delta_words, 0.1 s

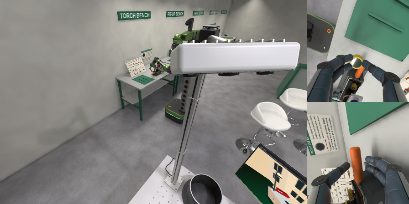R 171 1029 2532, -66 40 64, 28 92 -28, 36, tips 0 -27 145, 12 26 147, -12 26 147. L -7 943 2260, -1 100 1, -93 -1 36, 20, tips 0 18 144, 12 -19 146, -12 -20 146. Base. Camera 1866, 1 59 81, 100 -1 0

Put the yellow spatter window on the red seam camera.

R right 0 close 1t500501500i500499500m500501500 L right 44 up 62 near 4 ccw 5 close 15t500473487i500525489m500527488 B500500500
